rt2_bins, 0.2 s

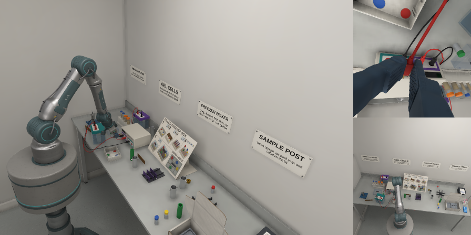R 500 192 1003, 43 29 -85, -9 96 28, 11. Base. Camera -20 -1203 1920, 55 70 -45, 81 -58 8

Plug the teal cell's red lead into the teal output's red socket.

0 147 122 105 124 131 128 255 128 128 128
